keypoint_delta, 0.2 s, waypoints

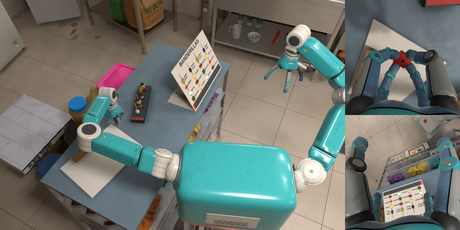R 436 878 885, 0 100 0, -99 0 12, 126, tips 0 -73 123, 72 0 123, 0 72 123, -72 0 123. L -363 1202 931, 1 100 1, 80 -1 60, 19, tips 0 17 123, 16 0 123, 0 -16 123, -16 0 123. Base. Camera 1313, -4 78 62, 100 5 0

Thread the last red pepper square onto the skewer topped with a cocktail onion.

R500500500 L514487516490500487509499511t500488494i485500492m500517491r517500492 B500500500
